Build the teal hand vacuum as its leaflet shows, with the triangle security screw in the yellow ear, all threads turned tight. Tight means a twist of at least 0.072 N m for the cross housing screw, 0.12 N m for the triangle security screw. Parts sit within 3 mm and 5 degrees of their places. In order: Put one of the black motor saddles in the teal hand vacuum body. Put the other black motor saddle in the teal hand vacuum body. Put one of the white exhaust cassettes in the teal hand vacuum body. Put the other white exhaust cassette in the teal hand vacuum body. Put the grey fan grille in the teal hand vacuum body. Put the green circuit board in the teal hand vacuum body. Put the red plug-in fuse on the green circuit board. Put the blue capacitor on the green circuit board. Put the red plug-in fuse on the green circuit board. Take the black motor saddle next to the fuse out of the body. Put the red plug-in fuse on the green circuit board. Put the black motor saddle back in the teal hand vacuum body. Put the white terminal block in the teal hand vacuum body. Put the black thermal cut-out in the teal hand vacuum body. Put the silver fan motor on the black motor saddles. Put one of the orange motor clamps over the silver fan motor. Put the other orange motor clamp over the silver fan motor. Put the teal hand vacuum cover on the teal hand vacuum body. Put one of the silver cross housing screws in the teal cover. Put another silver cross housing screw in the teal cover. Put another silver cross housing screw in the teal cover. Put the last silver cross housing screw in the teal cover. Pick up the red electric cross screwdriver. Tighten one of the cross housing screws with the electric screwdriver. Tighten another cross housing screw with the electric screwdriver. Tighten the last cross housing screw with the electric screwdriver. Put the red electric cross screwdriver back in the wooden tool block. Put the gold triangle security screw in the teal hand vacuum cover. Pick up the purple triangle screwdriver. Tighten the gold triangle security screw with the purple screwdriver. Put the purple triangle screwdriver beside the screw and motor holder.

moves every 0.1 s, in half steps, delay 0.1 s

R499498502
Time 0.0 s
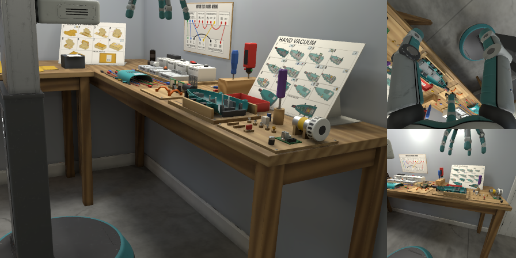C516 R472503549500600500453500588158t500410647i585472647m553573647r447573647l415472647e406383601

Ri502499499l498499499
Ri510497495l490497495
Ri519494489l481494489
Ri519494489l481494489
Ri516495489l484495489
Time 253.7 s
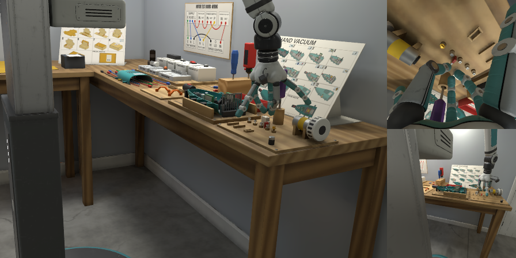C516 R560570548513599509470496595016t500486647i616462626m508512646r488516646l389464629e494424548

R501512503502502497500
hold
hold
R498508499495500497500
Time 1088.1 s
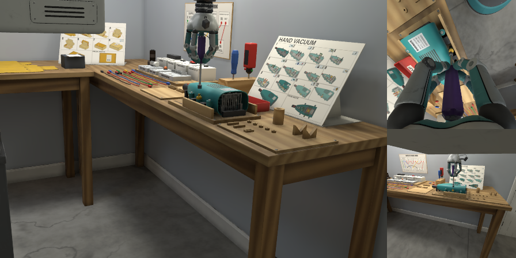C516 R507536591498600501436498577019t500481645i518494646m510514645r490513644l484495645e461411524

R499482497
R499492497
hold
hold
R499500497502498501500
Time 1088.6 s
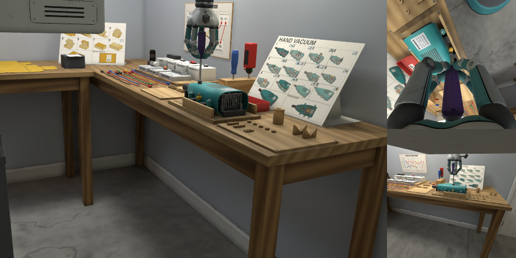C516 R507533591498600501437498577019t500481645i518494646m510514645r490513644l484495645e460410524

R499514497502490501500
R498526496504482500500
R498528496506482499500
R499524494504486498500
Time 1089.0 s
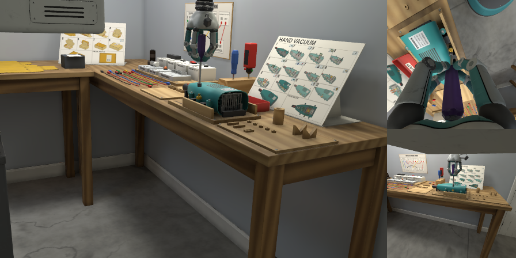C516 R507538591497600503430496571019t500481645i518494646m510514645r490513644l484495645e461412524

R499516497503492499500
R499510497
R499506497
R499506497500504500500
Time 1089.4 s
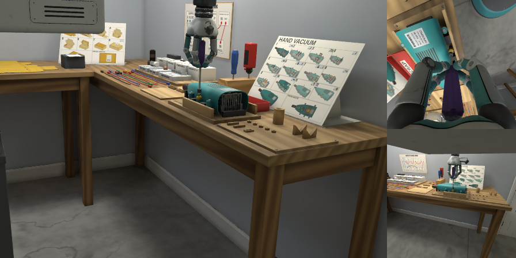C516 R507541591497600504426495568019t500481645i518494646m510514645r490513644l484495645e462413525

R499506497500508500500
R499506497500508500500
R499504497500508500500
R499500497500508500500
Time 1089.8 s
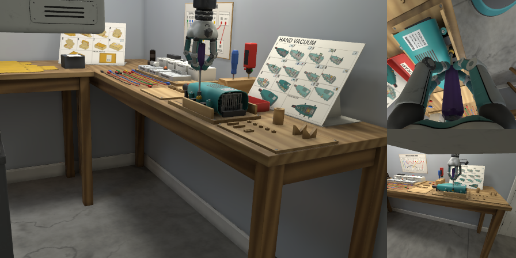C516 R507543591497600504430495571019t500481645i518494646m510514645r490513644l484495645e462414526

R498498496500506500500
hold
hold
hold
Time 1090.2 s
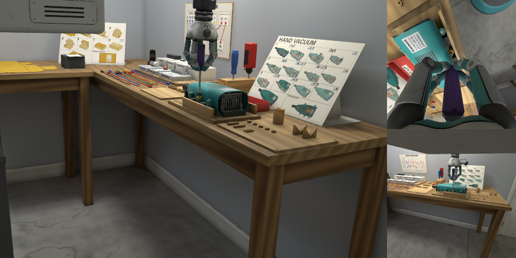C516 R507544591498600504432495573019t500481645i518494646m510514645r490513644l484495645e462414526

R499498497500516500500
R499498497500536500500
R499498497500562500500
R499498497500586500500
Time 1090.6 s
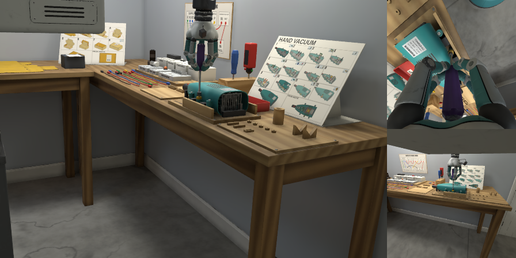C516 R507544591499600504454496589019t500481645i518494646m510514645r490513644l484495645e462414526

R500498496500596500500
R500498496500598500500
R499498497500598500500
R499498497500596500500
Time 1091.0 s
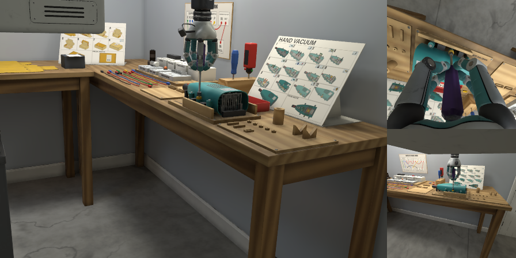C516 R507544591502600504525496597019t500481645i518494646m510514645r490513644l484495645e461413526

R500498496501594498500
R499498494501594498500
R498498496500596500500
R499498497500598500500
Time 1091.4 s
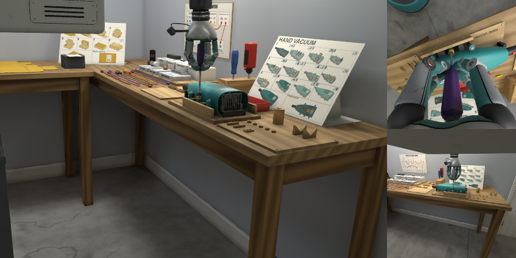C516 R507544591505600502582495556019t500481645i518494646m510514645r490513644l484495645e461413526

R499498497500600500500
R498498496500600500500t501520488r508488493l520502489
R498498496500600500500
R500498496500600500500
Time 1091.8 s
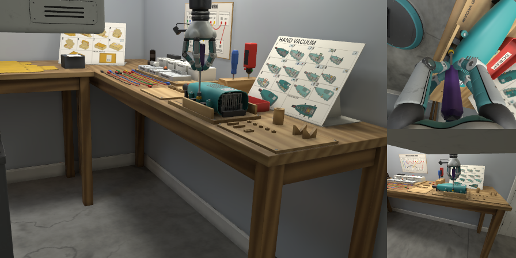C516 R507544591504600498599495485019t500481645i518494646m510514645r490513645l484495645e460414527

R499498497501600498500
R498498496501600498500
R498498496500598500500
R499498497500598500500
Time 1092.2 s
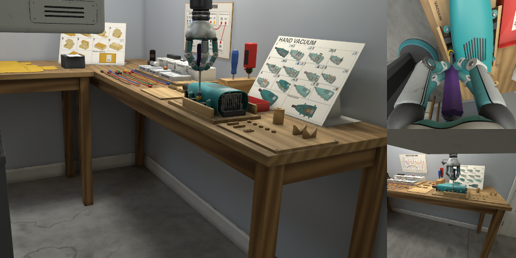C516 R507544590502600495562495422019t500481645i518494646m510514645r490513645l484495645e461415528

R499498497500600500500
R499498497501600498500
R498498499501600498500
R497498498500596500500
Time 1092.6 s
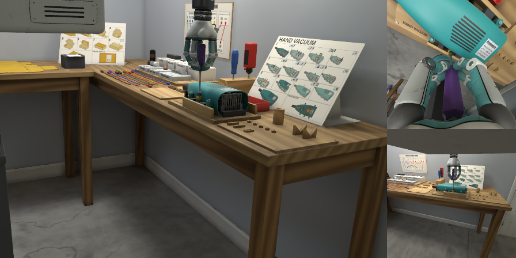C516 R506544591499600495492495400019t500481645i518494646m510514645r490513645l484495645e462416528

R499498497500566500500
R499498497
hold
R498498496500500500500
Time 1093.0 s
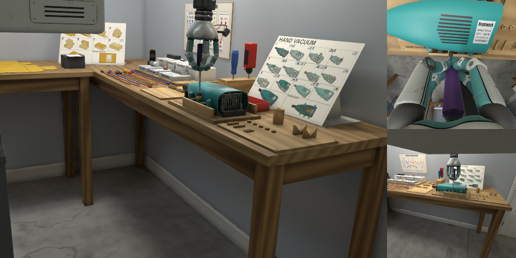C516 R506544591497600496463495407019t500481645i518494646m510514645r490513645l484495645e462416528

hold
R499494497500498500500
R498490499498496499500
R498486499498494499500
R499488497500490500500
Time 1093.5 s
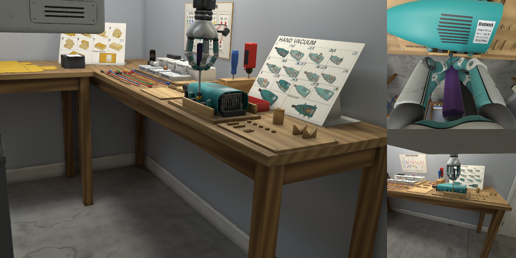C516 R506543591497600495465494407019t500481645i518494646m510514645r490513645l484495645e462416528

R500492496500456500500t501520488i470501480m492484490r508488492l521502488
R500496496500414500500
R499496497500394500500
R499496497500394500500
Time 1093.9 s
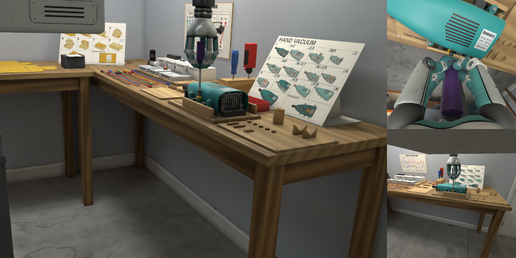C516 R506542591499600494508494401019t500481645i518494646m510514645r490513645l484495645e461415528

R499496497500394500500
R500498496500394500500
R500498496500394500500
R501498498500396500500
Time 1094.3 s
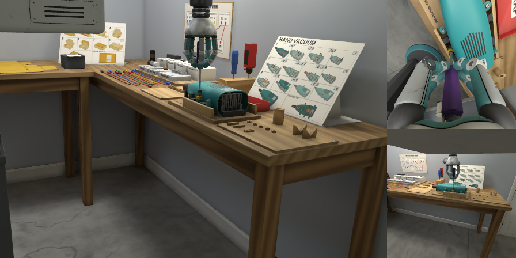C516 R507542591504600495577494437019t500481645i518494646m510514645r490513645l484495645e460414527

R501496498502398501500
R499498497500400500500
R499498497500400500500
R499498497500400500500
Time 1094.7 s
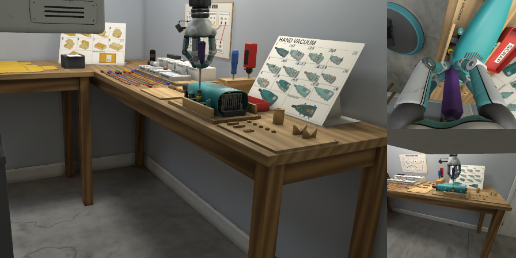C516 R507542591506600499599494508019t500481645i518494646m510514645r490513645l484495645e460412526

R501496498500402500500
R499496497500404500500
R499496497500404500500t501520488i470500480r509488491l521502487
R499498497500404500500
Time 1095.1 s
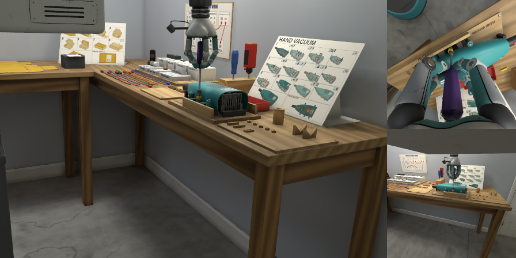C516 R507542591505600503568495573019t500481645i518494646m510514645r490513645l484495645e460412525

R498498499500406500500
R498498499500406500500
R498496499500406500500
R499496497500404500500
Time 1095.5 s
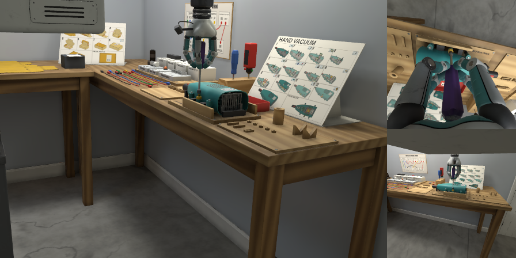C516 R507542591501600505504495600019t500481646i519494646m511514645r491513645l484495645e461412525

R499498497500404500500
R499498497500414500500
R499498497500432500500
R498498496500458500500
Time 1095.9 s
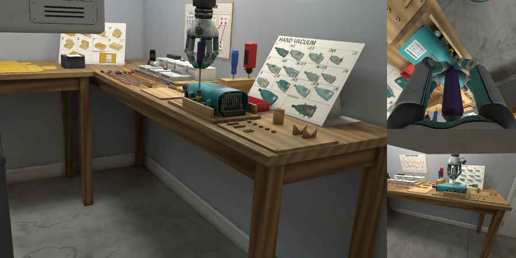C516 R507542592497600505441495581019t500481646i519494646m511514645r491513645l484495645e462413525

hold
hold
hold
R499500497501502498500
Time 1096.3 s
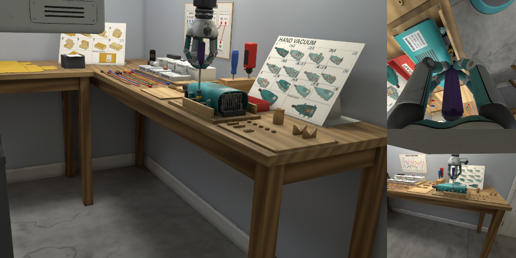C516 R507542591497600504432495573019t500481646i519494646m511514645r491513645l484495645e462413525

R499502497501504498500
R499504497501506498500
R499506497501508498500
R499504497500508500500
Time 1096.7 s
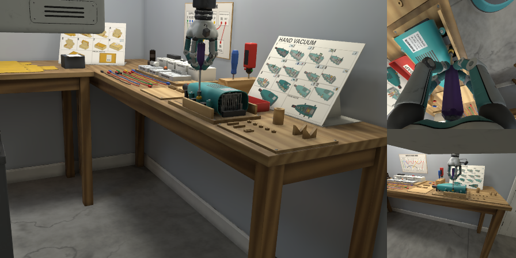C516 R507543591498600505435495576019t500481646i519494646m511514645r491513645l484495645e462413526

R499500497502508501500
R499498497502506501500
hold
hold
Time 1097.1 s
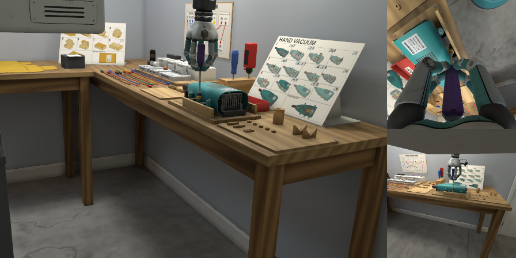C516 R507544591498600505438494578019t500481645i519494646m511514645r491513645l484495645e462414526

R499498497500516500500
R499498497500536500500
R499498497500562500500
R499498497500584500500
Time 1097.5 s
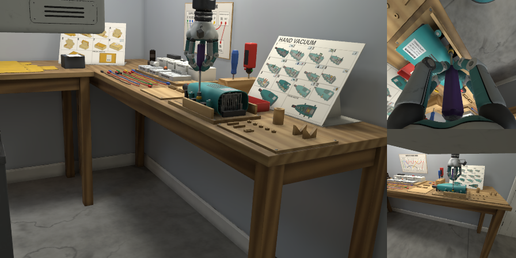C516 R507544591499600505461495592019t500481645i519494646m511514645r491513645l484495645e462413526

R499498497500594500500
R500498496500598500500
R499498494500598500500
R498498496500598500500
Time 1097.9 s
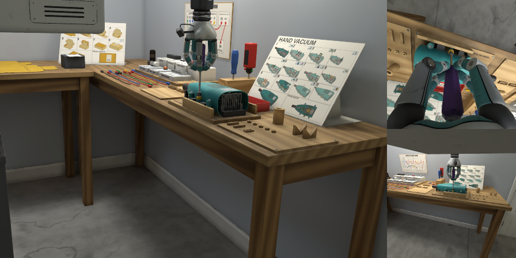C516 R507544591503600504531495595019t500481646i519494646m511514645r491513645l484495645e461413526

R499498497501598498500t501520487m492485490r507488491
R499498497501596498500
R498498496500596500500t501520488r507488492
R499498497500598500500
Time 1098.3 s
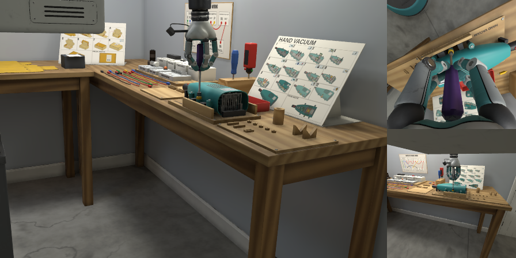C516 R507544591506600501587495550019t500481645i519494646m511514645r490513644l484495645e460413527

R499498497500600500500
R499498497500600500500
R499498497501600498500
R498498496501604498500
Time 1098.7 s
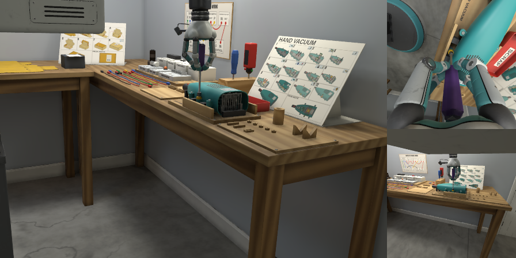C516 R507544591505600497597494477019t500481645i519494646m511514645r490513644l484495645e460415528

R498498496502606501500
R499498497502608501500
R499498497500608500500
R499498497500608500500
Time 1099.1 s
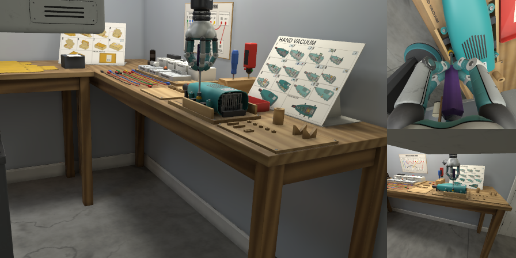C516 R507544591501600494551495414019t500481645i519494646m511514645r490513644l484495645e461416529

R499498497500606500500
R499498497500606500500
R498498496500602500500
R498494496500566500500
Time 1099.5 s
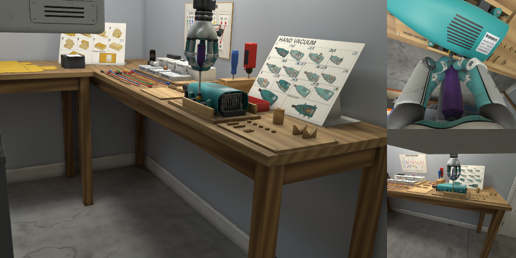C516 R507544591497600495474495404019t500481645i519494646m511514645r490513644l484495645e463417528

R498488499500522500500
R498486499500498500500
R499488497500486500500
R500492496500452500500
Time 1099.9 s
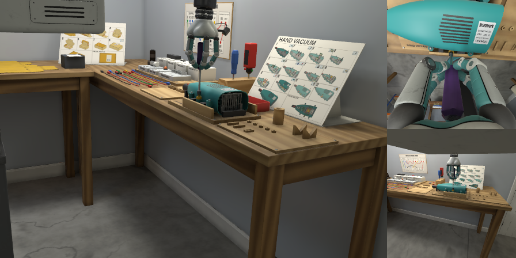C516 R506542591496600495469494405019t500481645i519494646m511514645r490513644l484495645e462416528

R499494497500412500500t501520487l521501487
R498496496500392500500t501520487
R498498496501388498500t501520487
R499498497501390498500t501520487
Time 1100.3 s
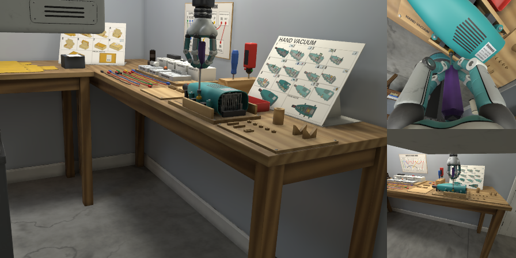C516 R506542591501600494541495409019t500481645i519494646m511514645r490513644l484495645e461415528

R501496498500392500500t501520487
R500498496499394502500t501520488l521501488
R500498496500396500500
R499496497500398500500
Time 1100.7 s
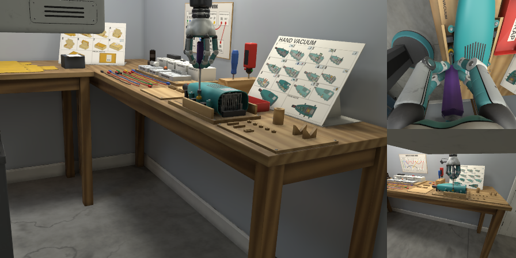C516 R507542591504600496594495466019t500481645i519494646m511514645r490513644l484494645e460414527

R499496497500398500500
R499498497500398500500
R501498498500400500500
R499498497500402500500
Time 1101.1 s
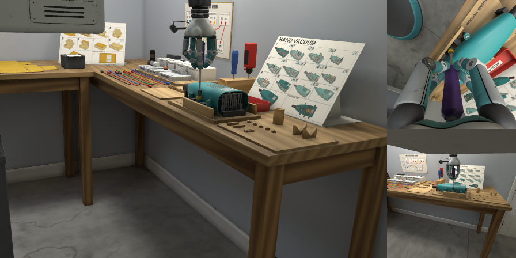C516 R507542591506600500591495540019t500481645i519494646m511514645r490513644l484494645e460412526

R499498497500402500500
R499496497500404500500
R499496497500406500500t501520487
R499496497500406500500t501520487
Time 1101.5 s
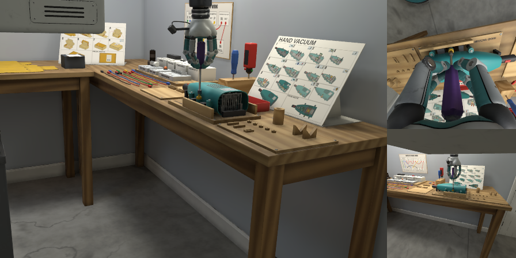C516 R507542591504600504542495591019t500481645i519494646m511514645r490513644l484494645e460412525

R499496497500406500500t501520487
R498498499500404500500t501520488
R498498499500402500500t501520488
R499498497500406500500t501520488
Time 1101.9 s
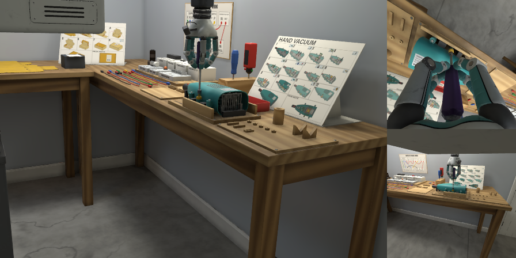C516 R507542592500600505471495596019t500481645i519494646m511514645r490513644l484494645e461412525

R500498496500420500500t501520487
R498498496500440500500t501520487l521502487
R498498496500466500500t501520487
R499498497t501520488
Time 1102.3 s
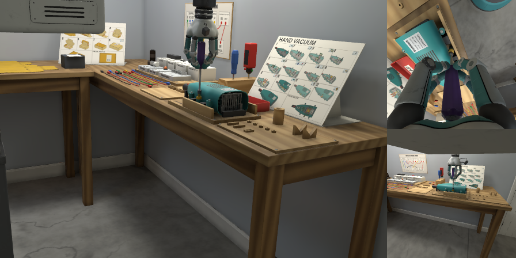C516 R507542591498600505432495573019t500481645i519494646m511514645r490513644l484495645e462413525

Rt501520488
Rt501520488
Rt501520488
R499500497500502500500t501520488
R499504497500504500500t501520488
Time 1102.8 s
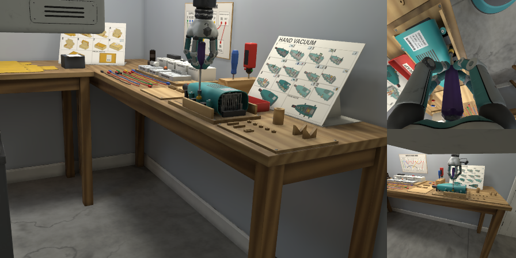C516 R507542591498600505432495573019t500481645i519494646m511514645r490513644l484495645e462413525

R499506497500506500500t501520488
R499504497500508500500t501520488
R499502497500510500500t501520488
R499500497500512500500t501520488
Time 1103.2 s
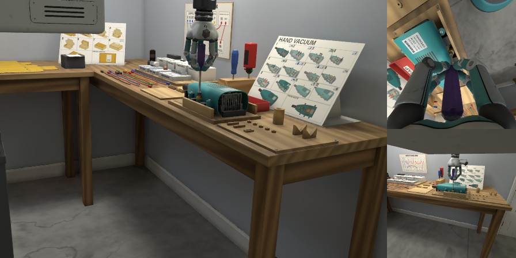C516 R507544591498600504436495577019t500481645i519494646m511514645r490513644l484495645e462414526

R498498496500522500500t501520488r507489493
R498498496501538498500t501520488
R499498497501564498500t501520488
R499498497502586501500t501520488m492485491
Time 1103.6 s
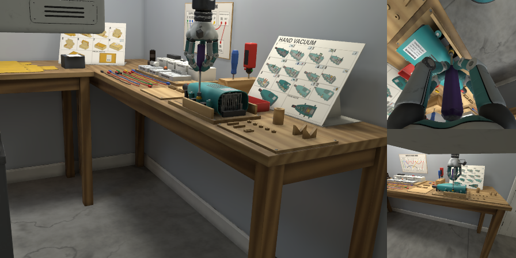C516 R507544591500600505462495592019t500481645i519494646m511514645r490513644l484495645e462413526

R499498497502596501500t501520488
R499498497500598500500t501520488
R499498497500598500500t501520488
R499498497500598500500t501520488
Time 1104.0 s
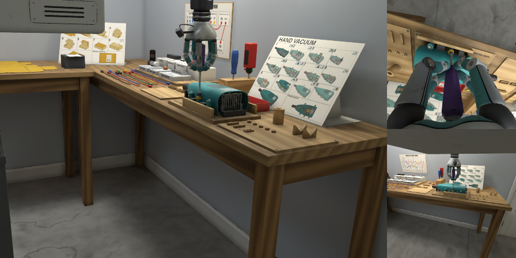C516 R507544591503600504533495594019t500481645i519494646m511514645r490513644l484495645e461413526

R498498496500598500500t501520488
R498498496500596500500t501520488
R499498497500596500500t501520488
R499498497500598500500t501520488
